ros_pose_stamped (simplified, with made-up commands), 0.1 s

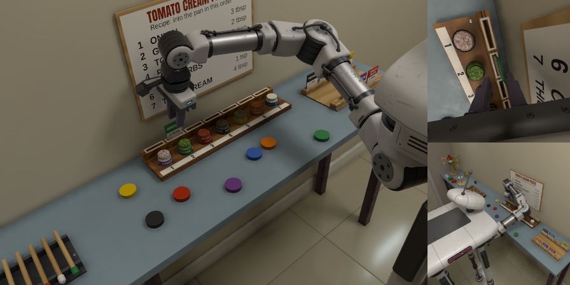R 732 255 824, 26 0 -97, 97 0 26, 27. Base. Camera 16 618 1379, 65 -43 -63, -61 -79 -8
pose: {position: {x: 0.7315, y: 0.2546, z: 0.8242}, orientation: {x: 0.701, y: 0.701, z: 0.091, w: 0.093}}
gripper: {position: 0.0273}
base: {forward: 0.0000, left: 0.0000, turn_left: 0.000}

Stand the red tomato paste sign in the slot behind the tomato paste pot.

pose: {position: {x: 0.7204, y: 0.2128, z: 0.8313}, orientation: {x: 0.702, y: 0.703, z: 0.081, w: 0.084}}
base: {forward: 0.0000, left: 0.0001, turn_left: 0.000}
